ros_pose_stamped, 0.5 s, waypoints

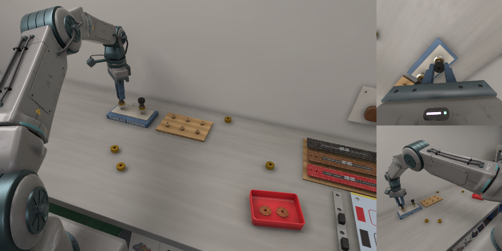R 712 215 914, -1 0 -100, 66 75 -1, 24. Base. Camera -73 -326 1435, 77 26 -58, 33 -94 3
pose: {position: {x: 0.7115, y: 0.2152, z: 0.9140}, orientation: {x: -0.352, y: -0.936, z: 0.002, w: 0.003}}
gripper: {position: 0.0245}
base: {forward: 0.0000, left: 0.0000, turn_left: 0.000}

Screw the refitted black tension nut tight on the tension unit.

pose: {position: {x: 0.7111, y: 0.2147, z: 0.9150}, orientation: {x: -0.772, y: -0.636, z: 0.003, w: -0.001}}
gripper: {position: 0.0185}
